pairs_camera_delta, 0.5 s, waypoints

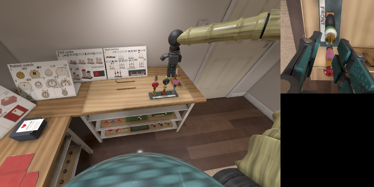R 221 -146 733, 8 71 70, 15 -70 70, 30. Base. Head -7 45. Camera 651, 0 -71 -71

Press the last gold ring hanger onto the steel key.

position x=-5 y=-21 z=-21 rotation rx=+0.1 ry=+0.0 rz=+0.0 | base forward=+0 left=+0 turn_left=+0.0
